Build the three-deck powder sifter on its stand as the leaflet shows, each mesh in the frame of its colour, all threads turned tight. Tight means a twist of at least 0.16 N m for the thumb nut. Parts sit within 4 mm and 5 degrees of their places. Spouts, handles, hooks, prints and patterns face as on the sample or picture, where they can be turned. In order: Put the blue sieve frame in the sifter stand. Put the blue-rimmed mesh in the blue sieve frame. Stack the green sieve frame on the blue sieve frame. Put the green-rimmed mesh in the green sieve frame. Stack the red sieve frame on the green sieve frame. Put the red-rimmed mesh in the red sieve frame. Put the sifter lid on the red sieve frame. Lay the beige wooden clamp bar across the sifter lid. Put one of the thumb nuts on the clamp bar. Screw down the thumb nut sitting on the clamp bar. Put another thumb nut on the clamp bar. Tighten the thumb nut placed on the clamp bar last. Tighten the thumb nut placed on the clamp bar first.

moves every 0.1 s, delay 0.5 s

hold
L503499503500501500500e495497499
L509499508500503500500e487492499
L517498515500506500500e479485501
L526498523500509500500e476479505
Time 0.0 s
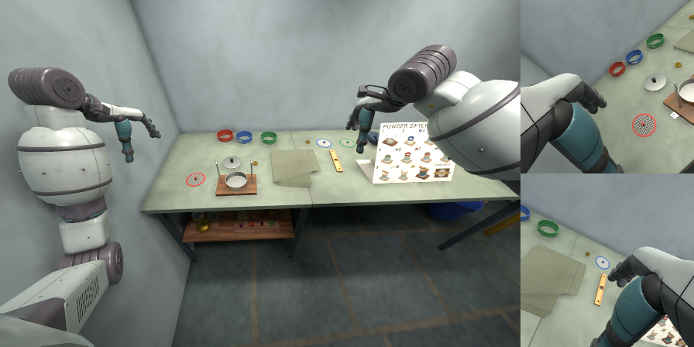C545 R583580377500600500516500599119t521486652i530630654m506630655e648568269 L397587372500600499484499401119t521513652i530370654m506370654e389624285 E510545

L534496530500511500500e474471509
L500502501500500499500
R498501500
hold
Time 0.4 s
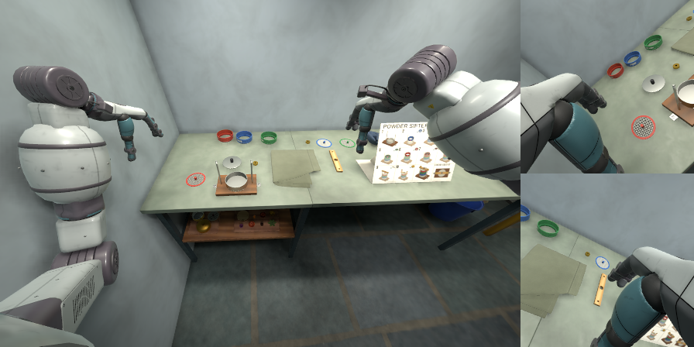C545 R583580377500600500516500599119t521486652i530630654m506630655e648568270 L400586375500600499482499402119t521514652i530370654m506370654e387623285 E510545

hold
hold
B501499499
B508495493
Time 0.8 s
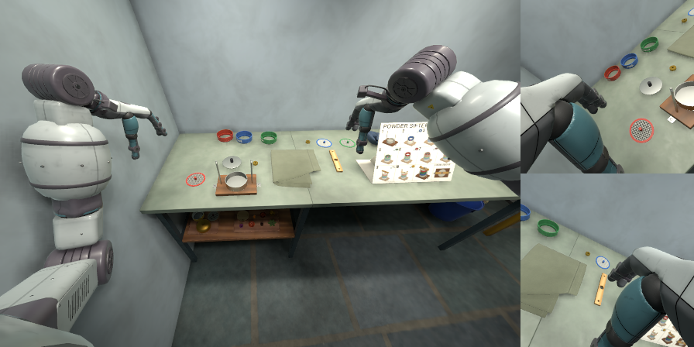C545 R583580377500600500516500599119t521486652i530630654m506630655e648568269 L401587376500600499480499402119t521514652i530370654m506370654e384621285 E510545

B518489483
B529482473
B538475464
B547469456
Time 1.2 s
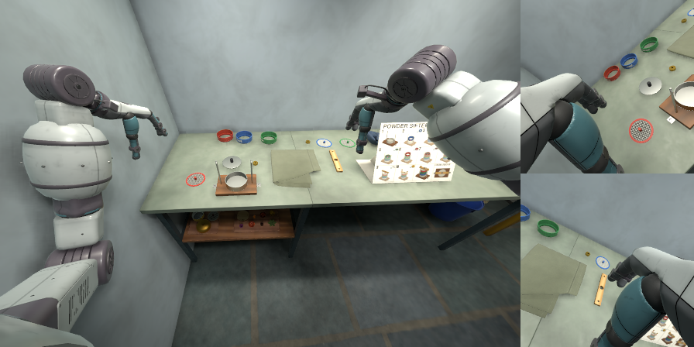C545 R582580377500600500516500599119t521486652i530630654m506630655e648568270 L402587376500600499480499402119t521514652i530370654m506370654e384621285 E510545

B553465450
B556463446
B557461445
B557461445
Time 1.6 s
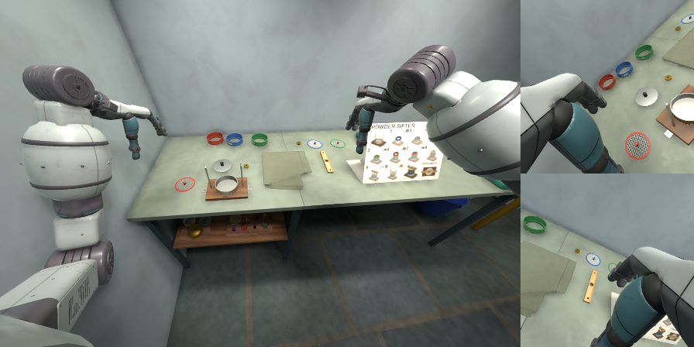C544 R583579378500600501516499599119t521486652i530630654m506630655e647568271 L402587376501600499480499402119t521514652i530370654m506370654e383621283 E510545

B556463447
B551466451
B545471457
B537476465
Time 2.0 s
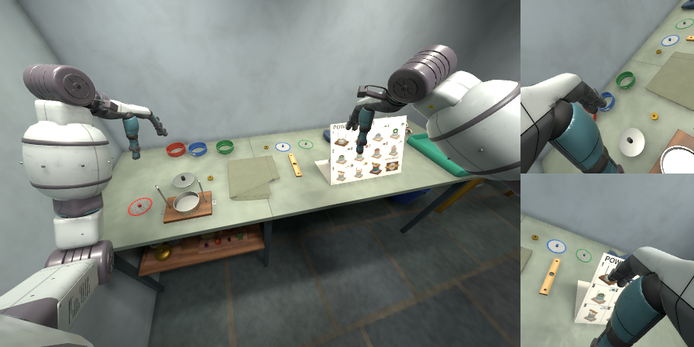C545 R582580377500600500516500599119t521486652i530630654m506630655e644568270 L402587376500600499480499402119t521514652i530370654m506370654e381621280 E510545

B527483474
B516489484
hold
hold
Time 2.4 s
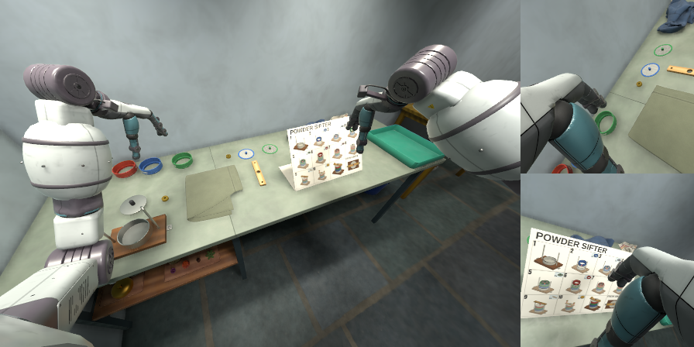C545 R582580377499600500516500599119t521486652i530630654m506630655e644568269 L401587376500600498480498402119t521514652i530370654m506370654e381621281 E510545

hold
hold
hold
hold
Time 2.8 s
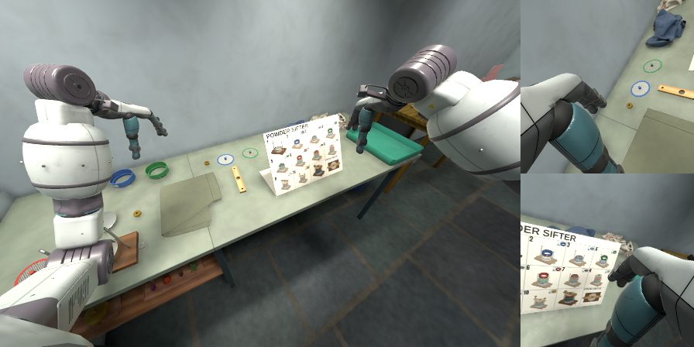C545 R582580377499600500516500599119t521486652i530630654m506630655e646568269 L401587376500600498480498402119t521514652i530370654m506370654e383621284 E510545

hold
hold
hold
hold
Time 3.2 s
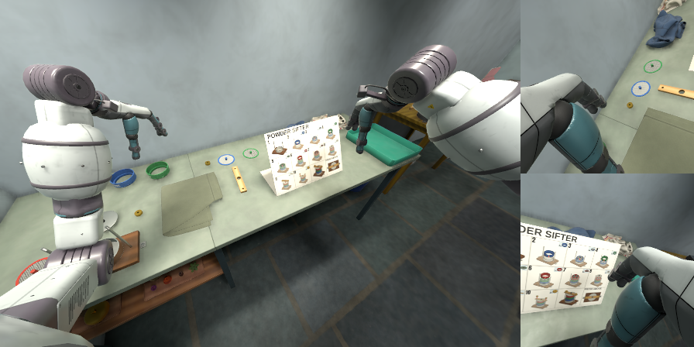C545 R582579377500600501516499599119t521486652i530630654m506630655e648568270 L402587376500600499480499402119t521514652i530370654m506370654e385621286 E510545

hold
E511500
E534500
E556500
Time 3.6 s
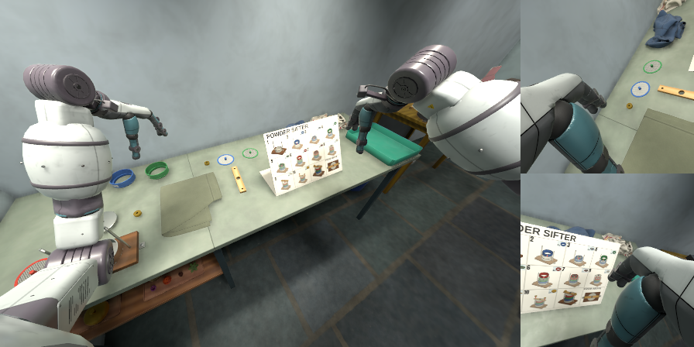C545 R582580377500600500516500599119t521486652i530630654m506630655e648568270 L402587376500600499480499402119t521514652i530370654m506370654e384621285 E510545

E563500
E547500
hold
hold
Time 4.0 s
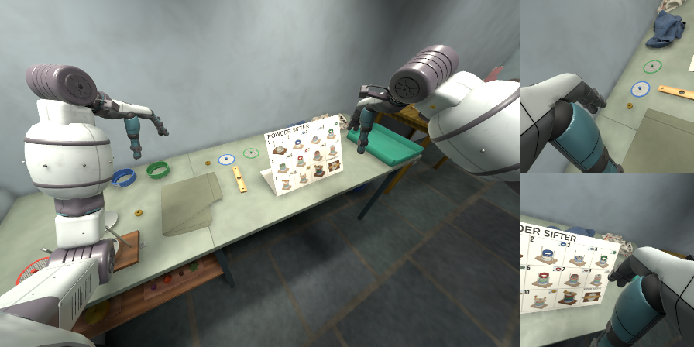C545 R585580376500600500518500598119t521486652i530630654m506630655e648568267 L404587378500600499478499402119t521514652i530370654m506370654e385621287 E511545

hold
hold
hold
hold
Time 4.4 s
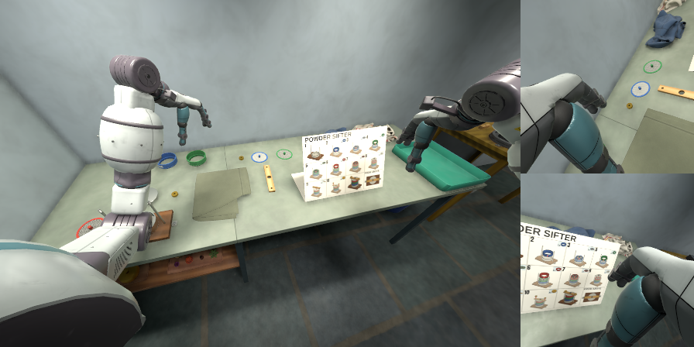C545 R616580354500600500539500592119t521486652i530630654m506630655e654568233 L440587395500600499457499410119t521514652i530370654m506370654e401621311 E523545

hold
L501500501
L504499502500502500500
L508498505501504501500e497494504
L513497507501507502500e494491506
L517497509501509502500e492488508
L520497511502511502500e492486510
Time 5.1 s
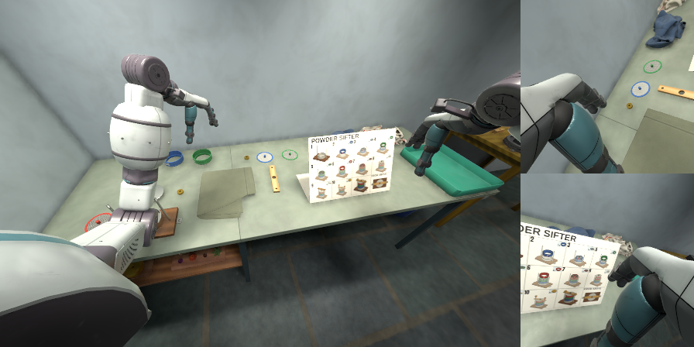C545 R618580351500600500541500591119t521486652i530630654m506630655e654568230 L443587396500600499455499411119t521514652i530370654m506370654e403621313 E525545

L523498512502512502500e490483511
L525498513502513502500e489480512
L526500514501514502500e488477513
L526502514501515502500e486474513
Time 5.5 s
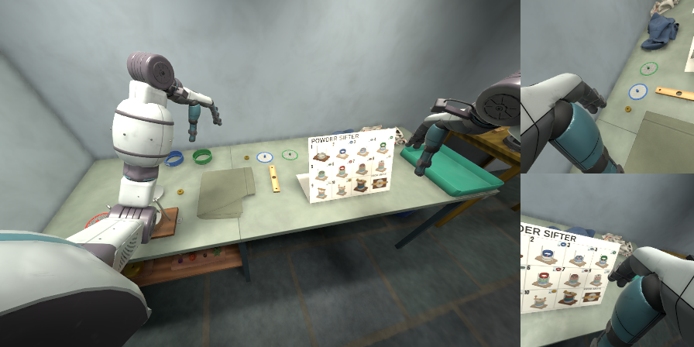C545 R618580351500600500541500591119t521486652i530630654m506630655e654568230 L447586399498600500449498414119t521514652i530370654m506370654e402619315 E525545

L525505514500516502500e484472512
L523508514500515501500e482470511
L518511515499514501500e481469510
L513515515498513501500e479467508
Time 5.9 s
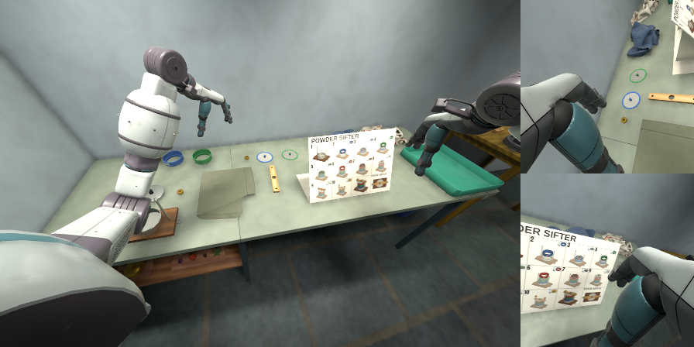C545 R618580351500600500541500591119t521486652i530630654m506630655e654568230 L456585404494600502435498424119t521514652i530370654m506370654e398612319 E525545

L507517515498512500500e478465506
L500520515497510499500e476465503
L491523516497507499500e475465501
L482524518496505498500e475465499
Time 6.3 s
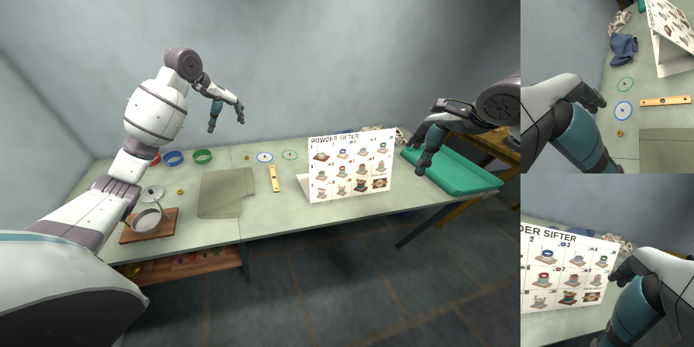C545 R618580351500600500541500591119t521486652i530630654m506630655e654568230 L466588409491600503421495439119t521514652i530370654m506370654e392600325 E525545

L473524519497502498500e474465496
L465524520497500497500e474465493
L457524519497497497500e474467491
L450522519498495497500e474468489
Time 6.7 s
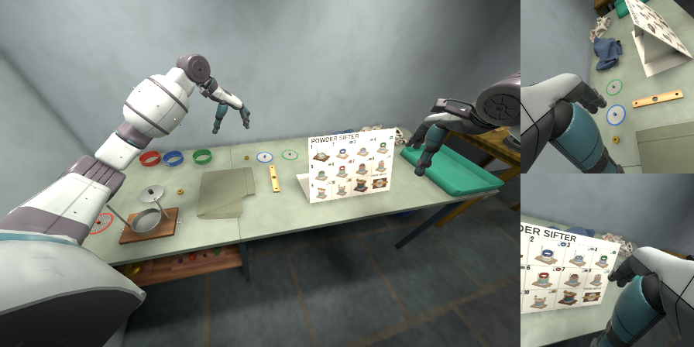C545 R618580351500600500541500591119t521486652i530630654m506630655e654568230 L467595415489599500412491453119t521514652i530370654m506370654e384586328 E525545

L444522519499493497500e474471486
L439518518500492497500e475472485
L435516516501490497500e477475485
L433516514501489498500e478477482
